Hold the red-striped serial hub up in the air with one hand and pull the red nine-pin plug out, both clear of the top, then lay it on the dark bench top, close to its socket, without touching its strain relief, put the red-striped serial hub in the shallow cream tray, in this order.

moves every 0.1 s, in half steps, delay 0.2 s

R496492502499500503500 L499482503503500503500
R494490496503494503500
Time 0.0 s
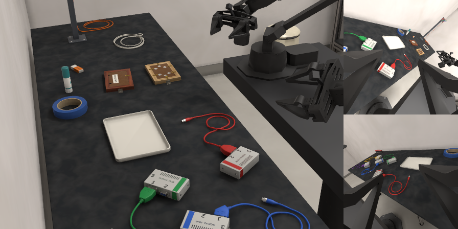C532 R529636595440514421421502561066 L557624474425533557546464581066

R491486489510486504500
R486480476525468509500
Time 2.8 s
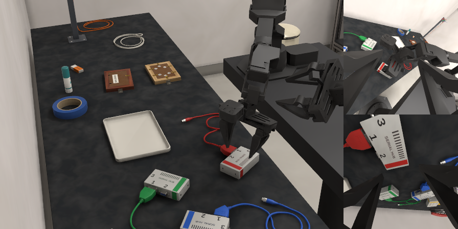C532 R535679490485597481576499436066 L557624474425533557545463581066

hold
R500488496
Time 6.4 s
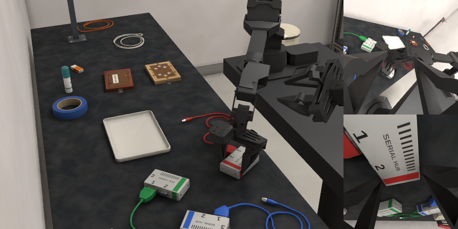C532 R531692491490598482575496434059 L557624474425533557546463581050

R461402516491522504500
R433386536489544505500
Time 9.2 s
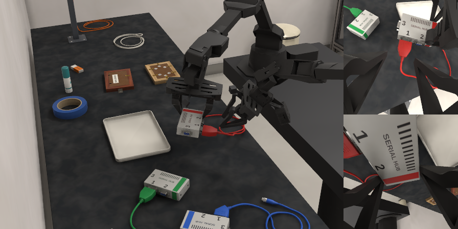C532 R508674530503597522402499518059 L527666509433574512518500598050

hold
hold
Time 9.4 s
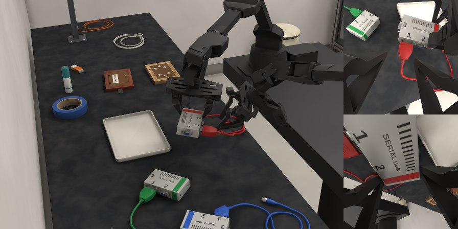C532 R508674530503597522402499518059 L526666509433574512518500598050

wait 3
L492484506503500507500
L491498510505498511500
L485508515506498521500
L483516522507498527500
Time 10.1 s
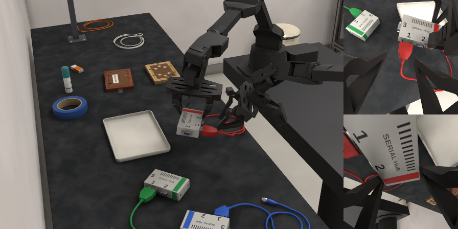C532 R508674530503597522402499518059 L526667509433573512518500598050

L480512530508502529500
L477502533509504527500
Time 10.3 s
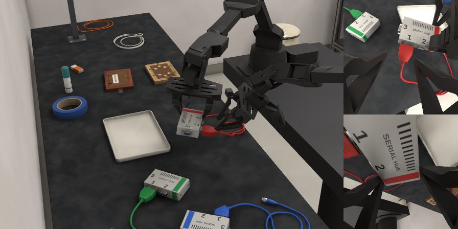C532 R508674530503597522402499518059 L524668509430571512515499599050

L472498527506504521500
L467500515
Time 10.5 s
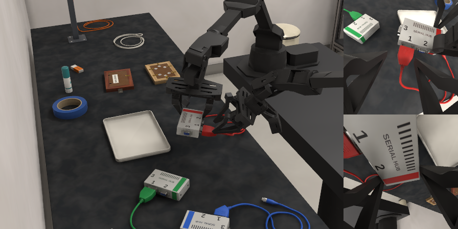C532 R508674530503597522402499518059 L522670511425565512514498599050

L468494511
L471484508505500507500
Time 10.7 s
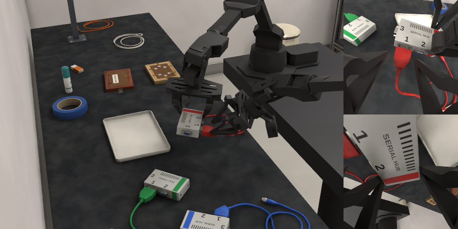C532 R508674530503597522402499518059 L521672512422561514515497599050

L476478504
hold
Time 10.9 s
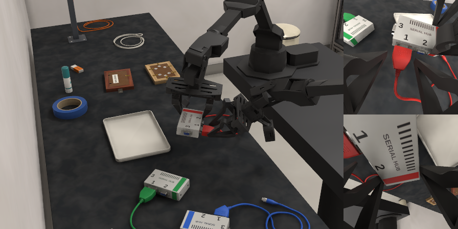C532 R508674530503597522402499518059 L520675513421560514516498599050

hold
hold
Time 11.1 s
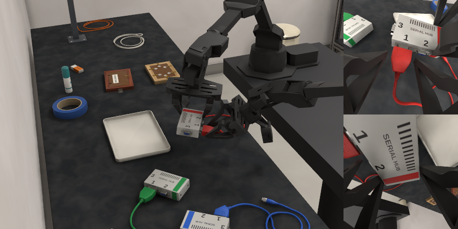C532 R508674530503597522402499518059 L518676513421560514516498599050

L488470503504500505460
L488470503504500505460
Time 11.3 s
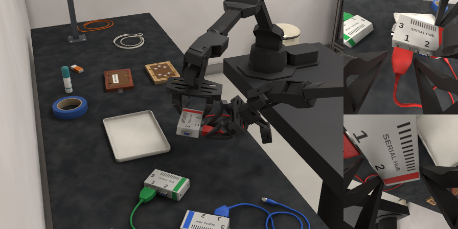C532 R508674530503597522402499518059 L518676513421560514516498599050

L488470503504500505467
hold
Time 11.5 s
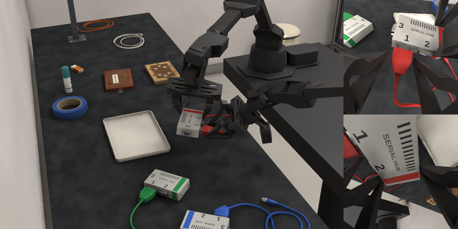C532 R508674530503597522402499518059 L518676513421560514516498599033

R488476496 L489470505
R474472506494506507500 L502468514504496505500
R457468517495510509500 L513468527506492504500
R443466530494514511500 L527472539505490502500
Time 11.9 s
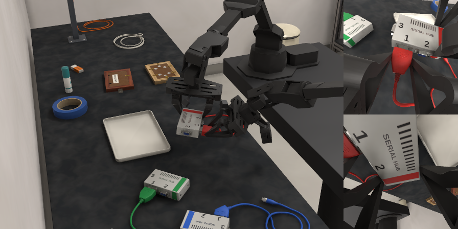C532 R508674530503597522402499518059 L518676513421560514516498599032

R427464543495520513500 L538476549
R414462553495524515500 L545480557504508500500
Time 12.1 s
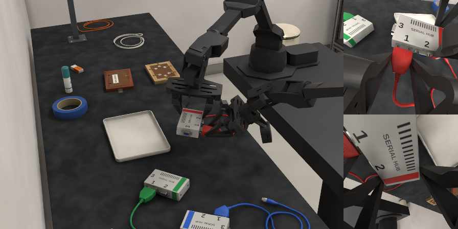C532 R508674530503598522402499518059 L518676513421560512514498599032

R402458562497526514500 L552482563504526500500
R398458563 L551482561504540500500
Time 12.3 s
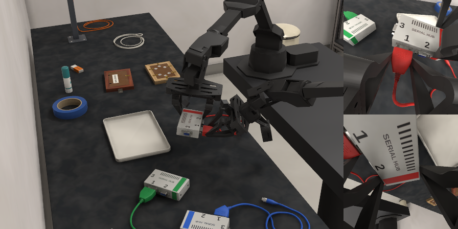C532 R508674530503598521402499518059 L518676513421560509510498600032

R399456561496526517500 L550480558503544501500
L549478556504526500500
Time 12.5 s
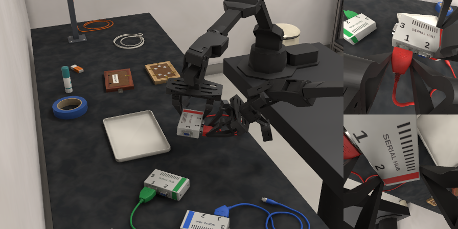C532 R508674530504598522402500518059 L518676514421560510511498599032

L540470551505502502500
L515454531507480506500
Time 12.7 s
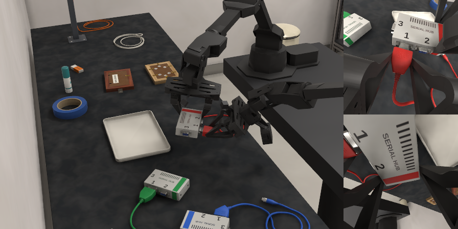C532 R505674532503597523402498521059 L519678515422561517520498598032

L498454516507472506500
L495466513506478504500
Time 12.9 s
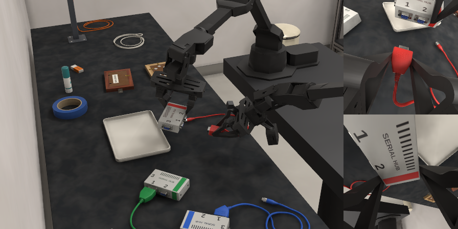C532 R496674540502597523405495530059 L525680520424562521525499597032

hold
hold
